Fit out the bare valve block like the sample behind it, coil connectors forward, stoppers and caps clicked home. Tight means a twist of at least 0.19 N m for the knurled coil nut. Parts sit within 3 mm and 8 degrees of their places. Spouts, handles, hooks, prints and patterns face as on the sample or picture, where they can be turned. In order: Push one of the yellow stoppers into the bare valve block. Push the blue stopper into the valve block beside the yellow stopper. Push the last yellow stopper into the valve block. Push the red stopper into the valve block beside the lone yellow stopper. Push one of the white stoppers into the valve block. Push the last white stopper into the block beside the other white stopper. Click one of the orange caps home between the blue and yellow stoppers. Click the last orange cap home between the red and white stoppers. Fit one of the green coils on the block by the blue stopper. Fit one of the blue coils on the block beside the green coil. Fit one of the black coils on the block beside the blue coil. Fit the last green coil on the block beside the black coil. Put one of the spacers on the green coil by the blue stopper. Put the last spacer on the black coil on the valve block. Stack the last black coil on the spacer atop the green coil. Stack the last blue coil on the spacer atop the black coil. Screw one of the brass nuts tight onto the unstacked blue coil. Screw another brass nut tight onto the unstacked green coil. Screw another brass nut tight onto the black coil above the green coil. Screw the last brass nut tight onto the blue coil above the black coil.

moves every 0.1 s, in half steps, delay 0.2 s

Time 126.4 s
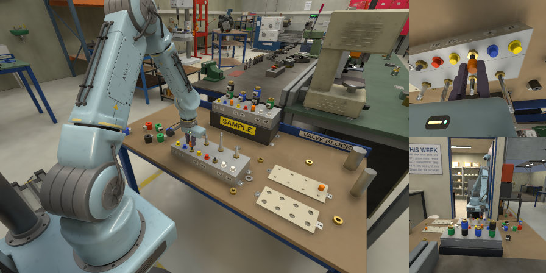C533 R484622415500600500420500560018e457501381

R503524499
R500526500
R500526500
R500520500
R501518498
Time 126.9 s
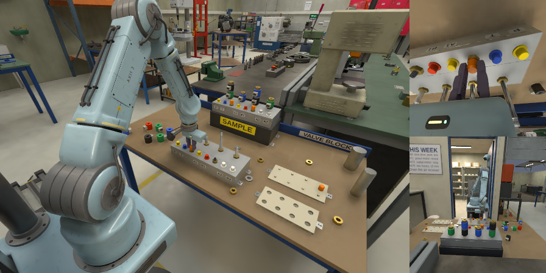C533 R484627415500600500420500559018e459504384

hold
hold
R501508498
R501498498
R501496498
hold
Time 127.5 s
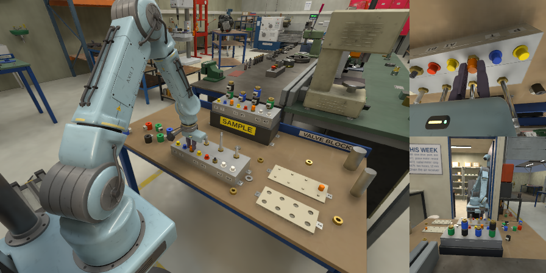C533 R484627415500600500420500559018e459505384

hold
R500500500
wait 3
R500500500500500500510
R500500500500500500509
hold
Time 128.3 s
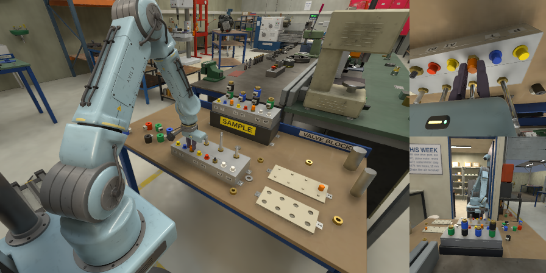C533 R484627415500600500420500560018e459505384

hold
R500492500
R497476501
R503460499
R520454493
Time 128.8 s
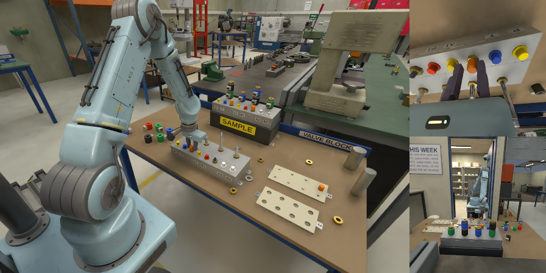C533 R484626415500600500420500559027e459504384

R547454484
R582460472
R606470463500498500500
R615480459
R616488458500498500500
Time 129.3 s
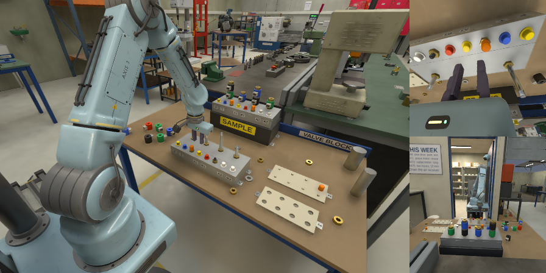C533 R497614411500600500420500559027e465498374

R621494458498498499500
R620500460498498499500
R619504457500498500500
R619510457
R618514459500498500500e571540486
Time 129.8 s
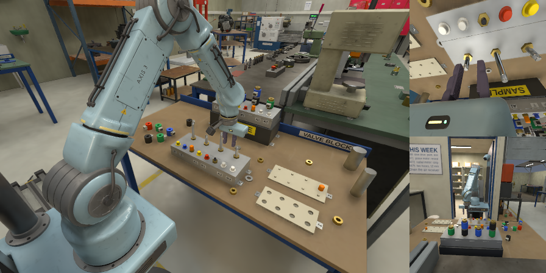C533 R529612399500600500418500558027e485502368

R617518460
R616522458
R617526456501498498500
R615528459
R615530459
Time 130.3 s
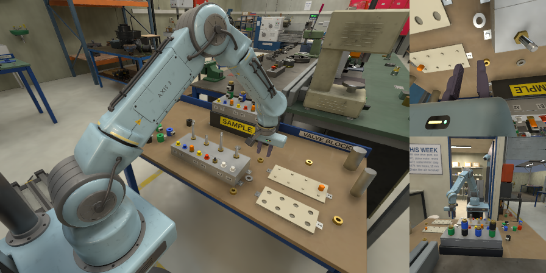C533 R561616387499600500417500556027e505515363

R612532460500498500500
R612534460
R607536461
R598536465501500498500
R585536471
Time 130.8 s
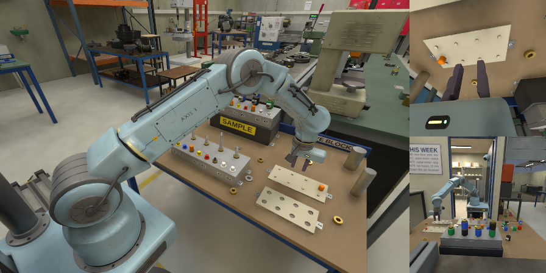C533 R592625376499600500416500555027e525537355

R567534477
R540530487
R519524495
R505512499
hold
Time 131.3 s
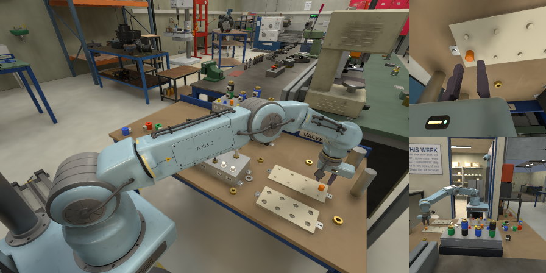C533 R609633370499600500416500555027e534557350

R500500500500498500500
hold
R500500500500500500500
R500502500
R502514501
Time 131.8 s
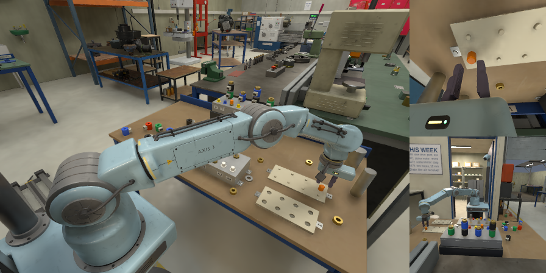C533 R610635370500600500416500554027e535559349

R504526500
R503530499
R503524499500500500473
hold
R501504498
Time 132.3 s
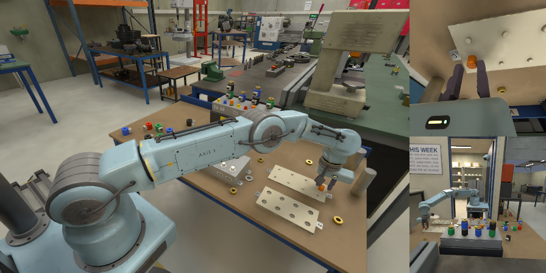C533 R610640370500600500416500554027e535565349

hold
R500500500
hold
R499496502
R497482501
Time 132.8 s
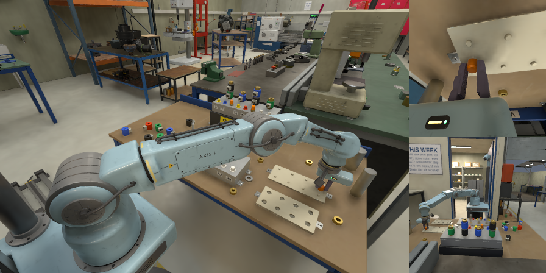C533 R610641369500600500416500554018e536565349

R491468504
R472462509
R450462514
R434462517500502500500
R419468522
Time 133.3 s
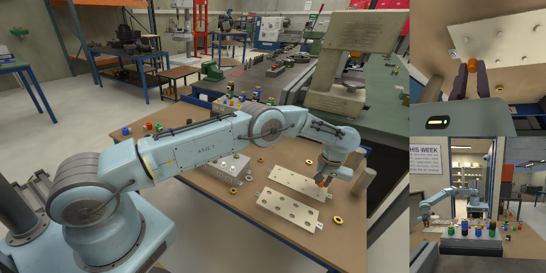C533 R608635370500600500416500554018e534557350

R407474524e445406534
R392476529499502502500e436410536
R384478531
R377480531500502500500
R374482532500502500500
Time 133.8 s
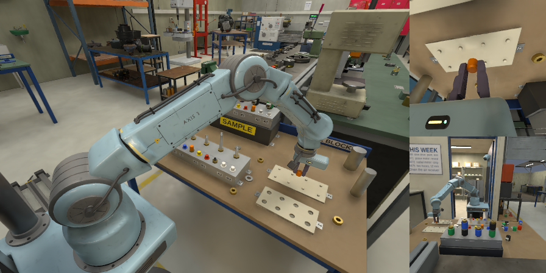C533 R585627377500600500417500555018e520530358

R373484534499502502500
R373484534499502502500
R373484534499502502500
R373484534499502502500
R376486533499502502500
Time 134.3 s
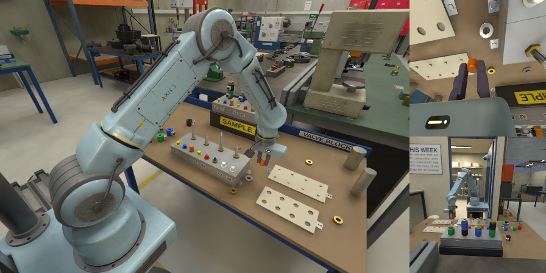C533 R548621386500600500418500557018e496508365

R376486533500502500500
R388492528500502500500
R404500524499502502500
R440510515
R472518509
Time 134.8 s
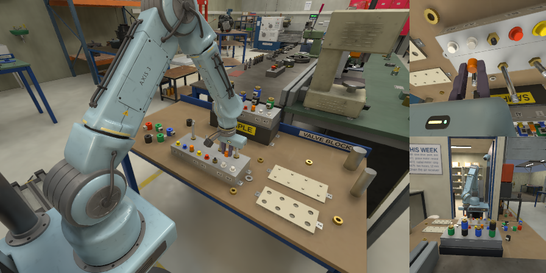C533 R515618395500600500419500559018e477499370

R491518504
hold
hold
hold
hold
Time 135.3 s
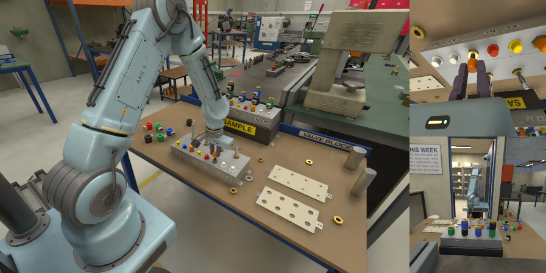C533 R509621397500600500420500559018e476500372

R500508500
R501518498
R503526499
R500528500
R500526500
R500522500
